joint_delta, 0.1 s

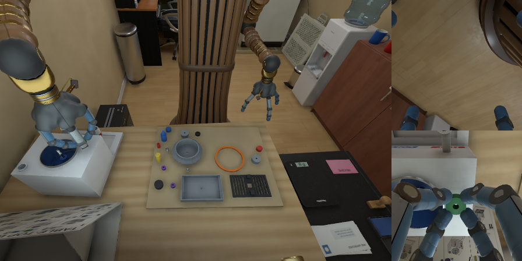R joints 67 86 -101 96 85 -79 -13, 661 -471 998, -1 0 -100, 74 68 0, 24, tips 0 -23 178, 21 -1 178, 0 21 178, -23 0 178. L joints 0 -46 9 137 0 -91 95, 201 322 752, 0 11 -99, 20 -97 -10, 195, tips 0 110 179, 110 0 179, 0 -110 179, -110 0 179. Torso joints 423. Base. Camera 1036 -111 1492, -65 4 -76, 1 100 4

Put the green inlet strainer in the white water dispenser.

R506502505441509500435485t500511494i484499492m499485492r517500490 L500500500501500499500500 B500500500
